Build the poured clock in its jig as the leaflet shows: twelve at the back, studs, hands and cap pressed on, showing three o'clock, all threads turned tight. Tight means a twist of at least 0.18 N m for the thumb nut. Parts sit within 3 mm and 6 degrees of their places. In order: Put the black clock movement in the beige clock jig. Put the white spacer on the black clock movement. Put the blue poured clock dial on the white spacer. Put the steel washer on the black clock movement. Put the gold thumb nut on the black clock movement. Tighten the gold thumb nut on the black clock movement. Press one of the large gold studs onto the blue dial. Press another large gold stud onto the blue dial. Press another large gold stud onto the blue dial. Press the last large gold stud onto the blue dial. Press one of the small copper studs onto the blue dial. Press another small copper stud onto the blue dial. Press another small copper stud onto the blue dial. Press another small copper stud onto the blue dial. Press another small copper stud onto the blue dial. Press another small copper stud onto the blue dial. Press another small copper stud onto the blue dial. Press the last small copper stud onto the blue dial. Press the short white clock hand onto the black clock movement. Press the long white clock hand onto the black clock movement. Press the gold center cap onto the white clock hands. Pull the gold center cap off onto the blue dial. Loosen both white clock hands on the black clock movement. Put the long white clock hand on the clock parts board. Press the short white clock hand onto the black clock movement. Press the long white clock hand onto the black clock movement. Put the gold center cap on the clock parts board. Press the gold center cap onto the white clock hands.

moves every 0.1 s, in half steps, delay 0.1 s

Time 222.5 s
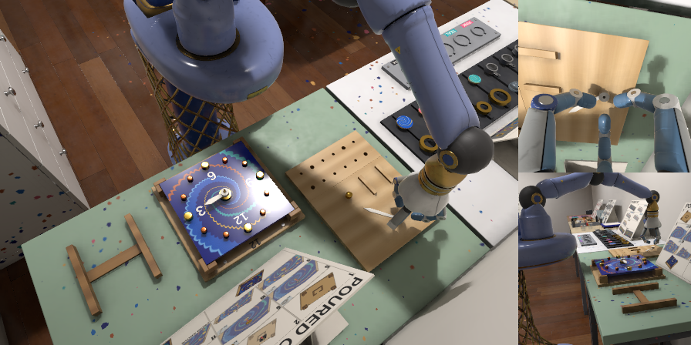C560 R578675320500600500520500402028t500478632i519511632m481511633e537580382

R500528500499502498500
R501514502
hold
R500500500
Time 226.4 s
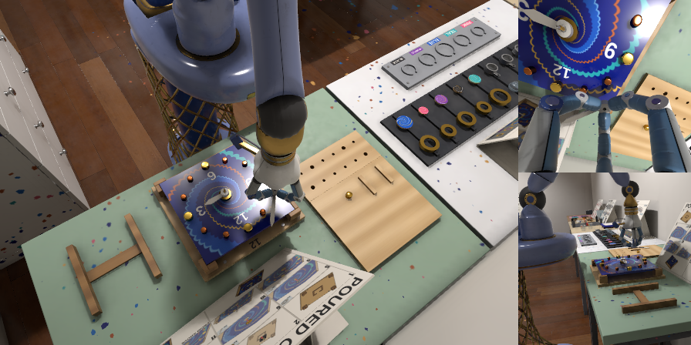C560 R506663328501600499587500550012t500486631i512507631m488507632e494537379

R414498508501442502500
R421500508500446500500
R439500507500458500500
R458500505501472502500i483489486
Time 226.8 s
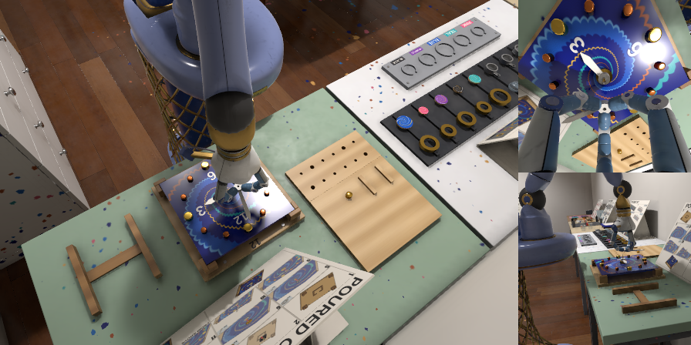C560 R487664330501600499557500582012t500486631i512507631m488507632e480535378

R480500502501486502500
hold
hold
hold
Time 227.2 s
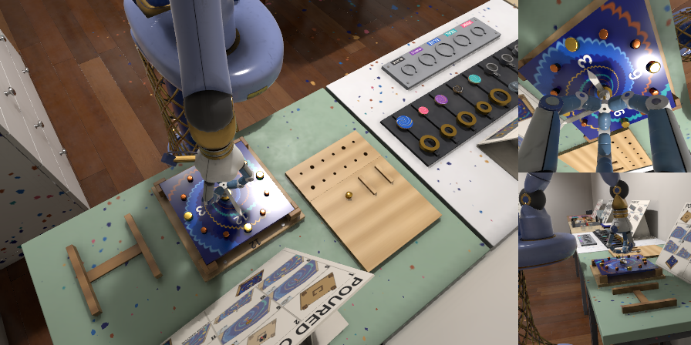C560 R481664331500600500545500589012t500486631i512507631m488507632e476534377

R500498500500500500500
hold
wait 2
R500502500500488500500
R500502500500478500500
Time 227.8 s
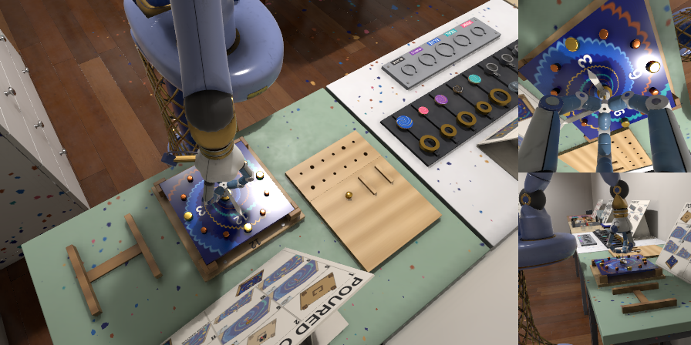C560 R481663331500600500544500590012t500486631i512507631m488507632e476534378

R500502500500474500500
R500502500500472500500
R500502500500472500500
R498504501500476500500
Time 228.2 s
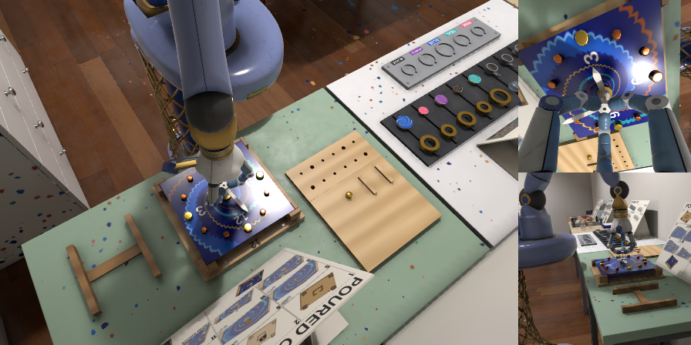C560 R481664331500600500525500597012t500486631i512507631m488507632e475534377

R498510501500486500500e487504492
R500516500e488508487
R500516500e490508488
R500512500e493506492
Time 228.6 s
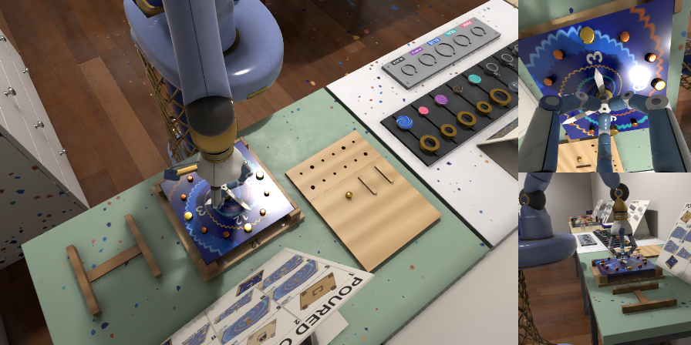C560 R481667331500600500516500599012t500486631i513507631m488507632e472536375

hold
R500502500
hold
hold
R500508500
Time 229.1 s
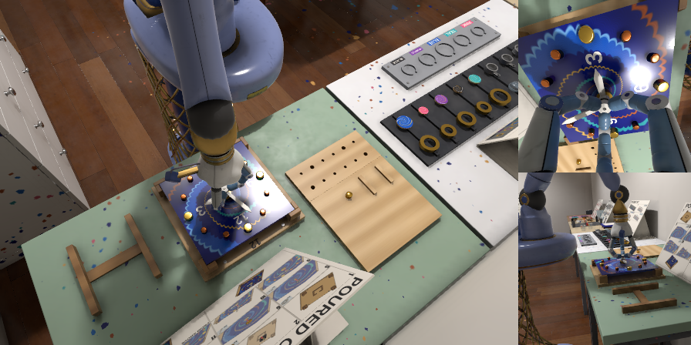C560 R481668331500600500516500599012t500486631i513507631m488507632e472537374

R500516500
R500516500
R500518500
Ri481490485
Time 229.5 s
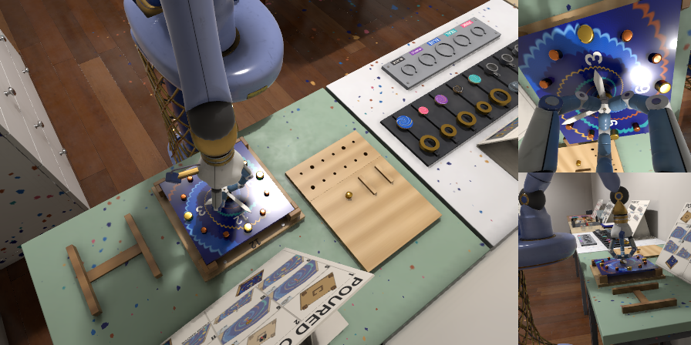C560 R481669331500600500516500599012t500486631i513507631m488507632e472537373

Rt500510494i485492490m515492489
R500508500t500504498i494497497m506497497
R500502500t500499500i500500501m500500501
R500500500t500498500i501500500m499501500
Rt500497500i502501500m498501500
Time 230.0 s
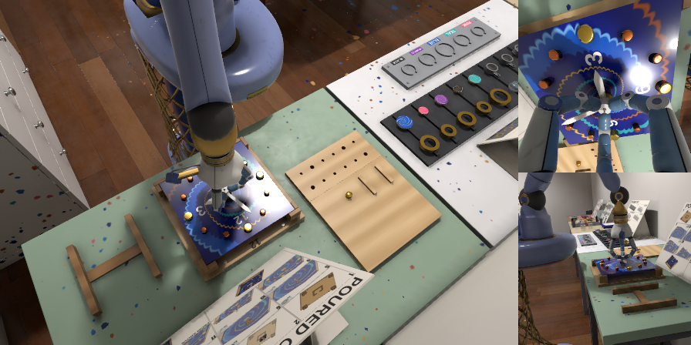C560 R481669331500600500516500599013t500486631i513507631m487507632e472537373

R500500500i502501500m498501500
Rt500495500i504503500m495503500
Rt500496501i504503501
hold
R500496500t500500502i500500501m500500501
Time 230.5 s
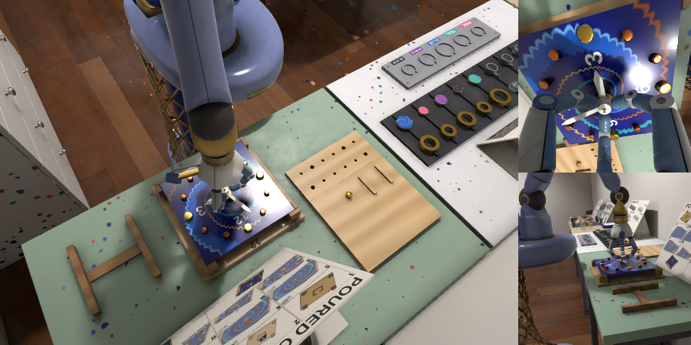C560 R481669331500600500517500599023t500480631i517509631m483509632e472537373

R503480501t500501501m501500501
R513464500500502500500
R553468502500512500500
R598482505500520500500
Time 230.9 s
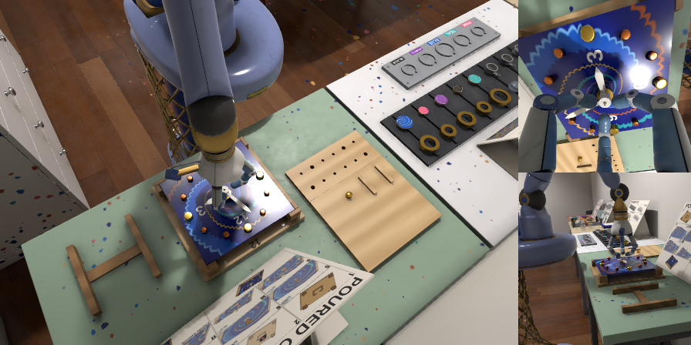C560 R482666331500600500517500599024t500480633i517510632m482510633e472535376

R626492506500524500500
R630496507500524500500
R630498507502526499500
R634500506501526497500
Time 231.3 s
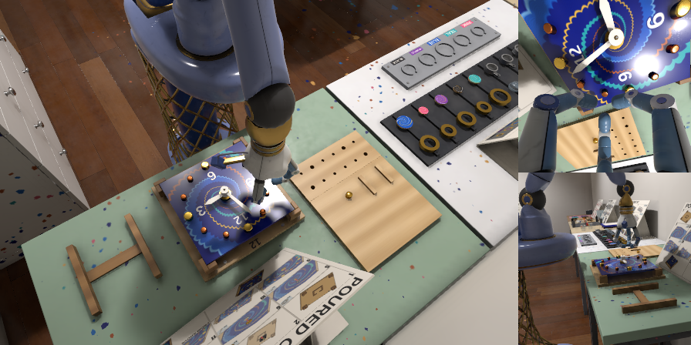C560 R503663332500600500531501595023t500480632i517510632m483510633e485536378

R632506506499526498500
R628514507499526498500e581534504
R619528506499524498500
R606540504499522498500
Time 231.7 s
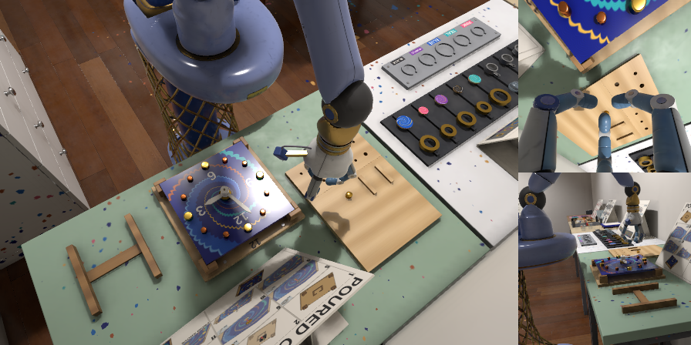C560 R536664333500600500552500586023t500480632i517510632m483510633e502542378

R570546503499518498500
R532544502499512498500
R510526499
R502508499
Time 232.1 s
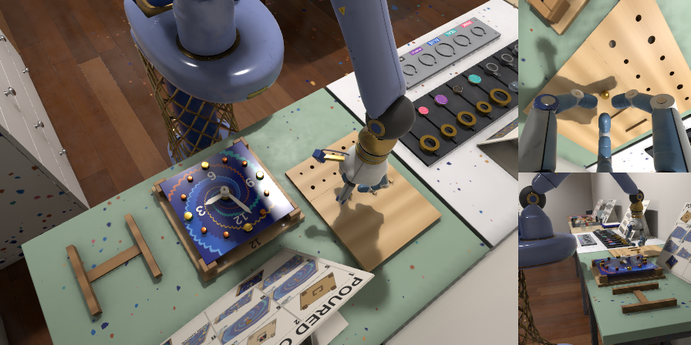C560 R551672334500600500562500578023t500480632i517510632m483510633e514552376

hold
hold
hold
R498514501
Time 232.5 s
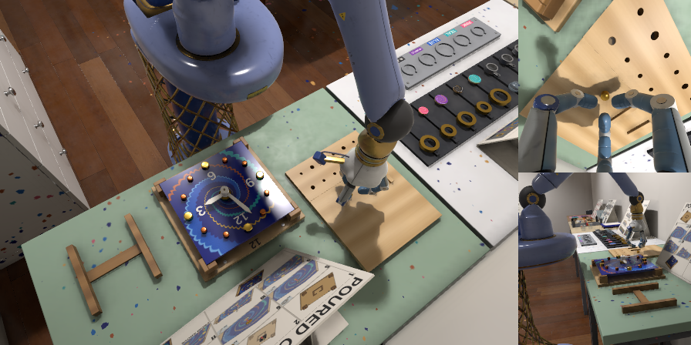C560 R552674334500600500563500578023t500480632i517510632m483510633e514552376

R499528503
R499534503
R498528501
R500516500
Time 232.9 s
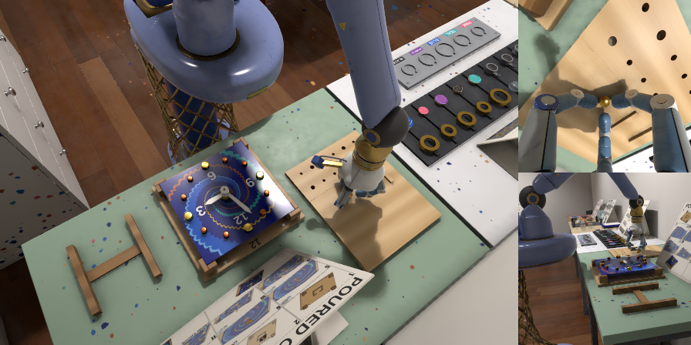C560 R552679334500600500563500578023t500480632i517510632m483510633e516555374

R500504500
hold
Rt500502500i498499500m503499500
Rt500505500i496498500m504497500
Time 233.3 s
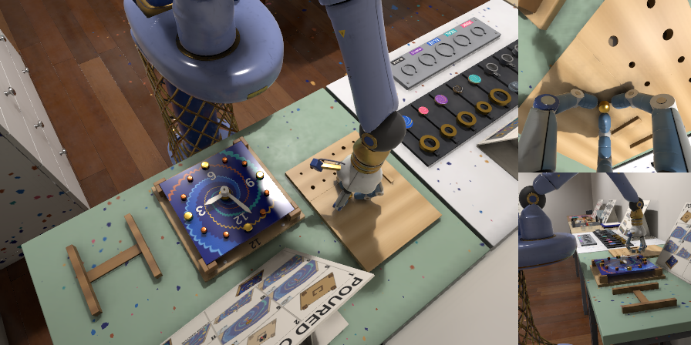C560 R552681334501600500563500578023t500480632i517510632m483510633e516556374

Ri496498500m504497500
Rt500504500i496498500m504497500
Rt500504500i496498500m505498500
Rt500504500i496498500m505498500
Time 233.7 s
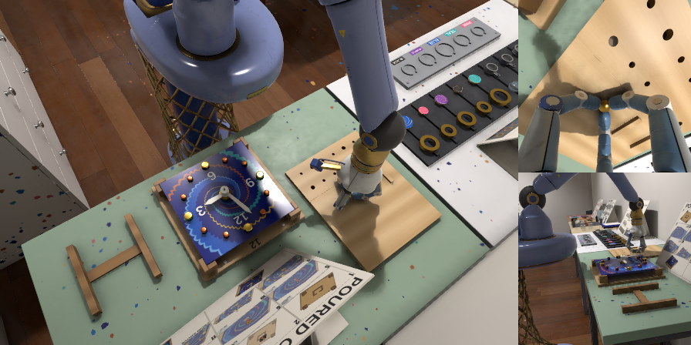C560 R552681334501600500563500578013t500485632i513507633m487507633e516556374

Rt500500499i499499499m502499498
Rt500502498i496498497m504497496
Rt500504496i493496494m507495493
Rt500505496i492496494m508495494
hold
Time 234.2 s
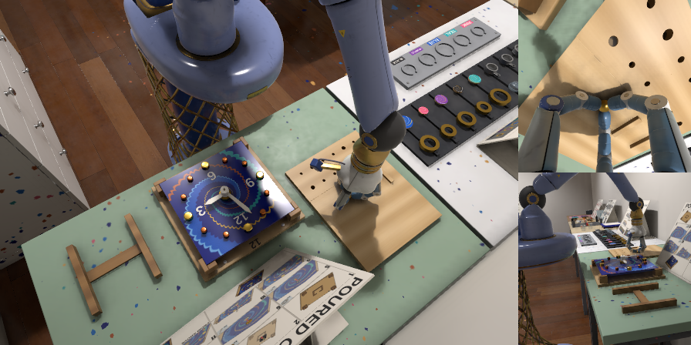C560 R552681334501600500563500578011t500486632i512506632m489506632e516556374

Rm507496496
hold
hold
R498478501t500502499i496498498m505498497
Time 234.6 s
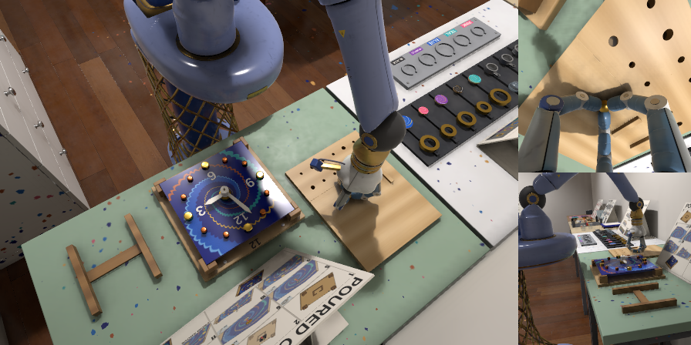C560 R552681334501600500563500578010t500487631i511506631m489506632e516556374

R489454499
R461438498t500503499
R429430495i495497497m505497497
R400442496501502502500t500504498
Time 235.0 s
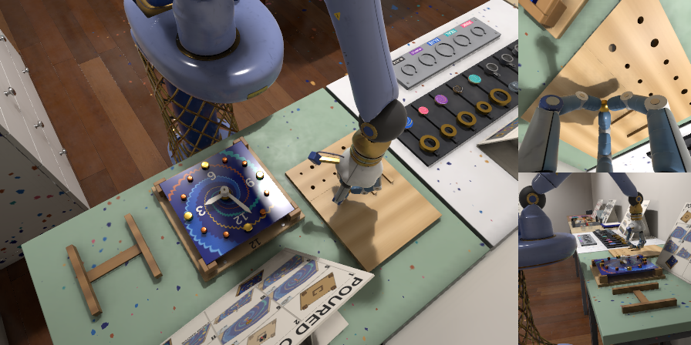C560 R550675334501600500563500578010t500486632i511506632m489506632e511550376

R379460495t500504497i494497496m506496496
R370478493501500502500t500505497i493496495m507496495
R367490492e436470504
R366498494t500504497i494497496m506497496e439478500
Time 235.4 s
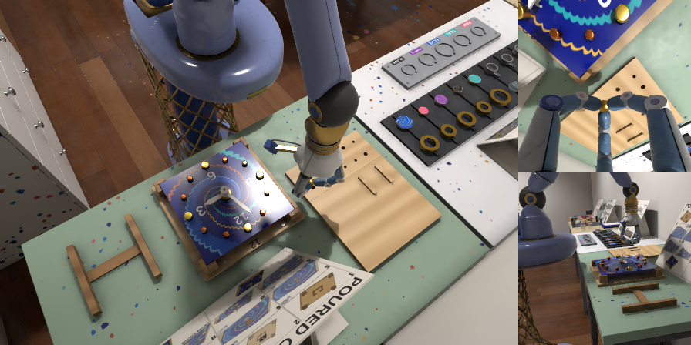C560 R524663333501600499564500577010t500486632i511506632m489506632e496539378

R368500496m506496496
R374500494t500504498
R385500495t500503498i496498497m504497497
R410500495
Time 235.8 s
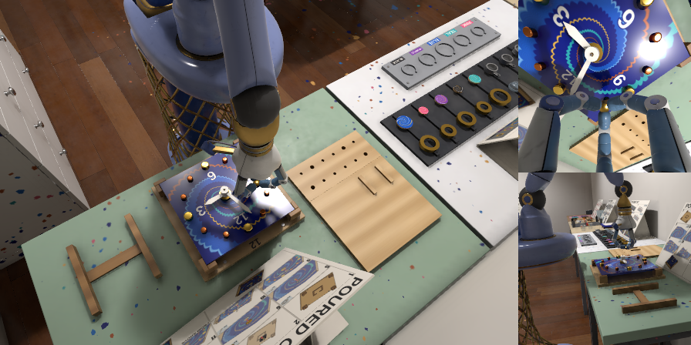C560 R495663332501600500563500577010t500486632i511506632m489506632e482534378

R438500497t500503498
R470498499i495497497m505497497
R492498501
R500500500
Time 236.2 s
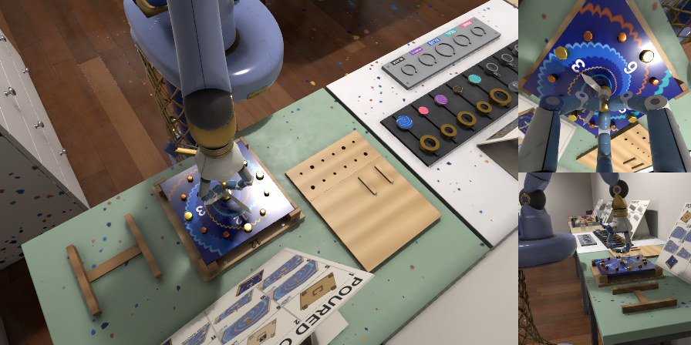C560 R482663331501600500563500577010t500486632i511506632m488506632e474534378

hold
hold
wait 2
R499502498
R501506497
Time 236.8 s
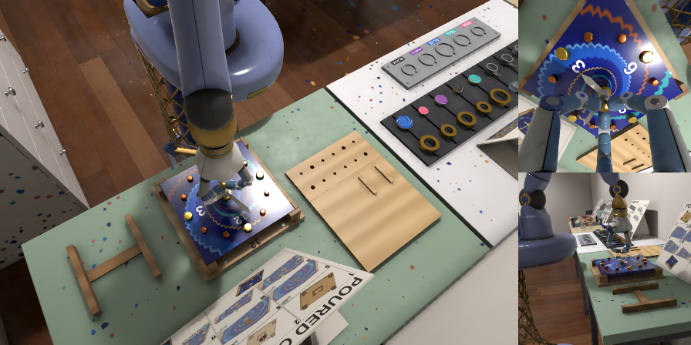C560 R481663331500600500563500577010t500486632i511506632m489506632e475534378

R502506499
R500506500
R500506500
R500508500
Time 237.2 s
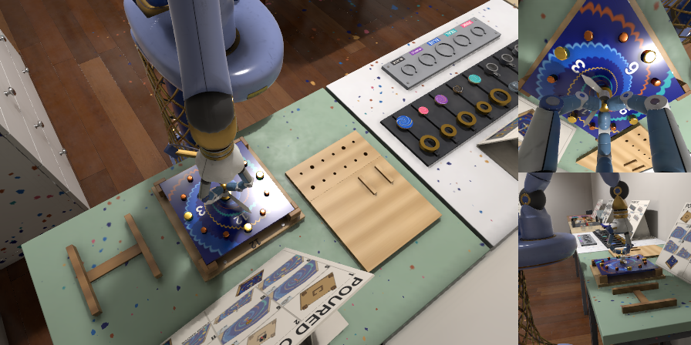C560 R481664331500600500563500577010t500486632i511506632m489506632e475534377

hold
hold
hold
R500506500t500506496i493496495m507495495
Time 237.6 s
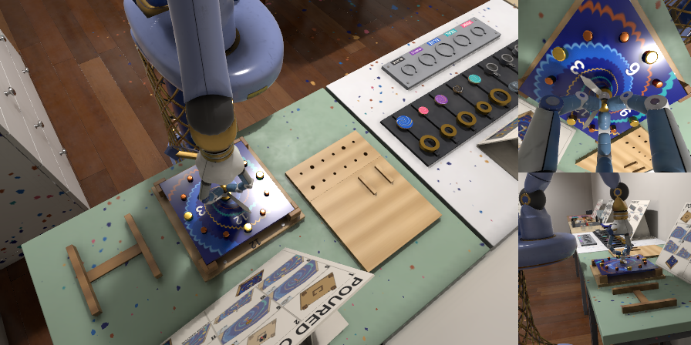C560 R481666331500600500563500577010t500486632i511506632m489506632e475535376

R500512500t500508494i489494492m511494492
R500510500
R500508500t500509495i488493491m512493491
R500508500t500510494i486492490m514492490
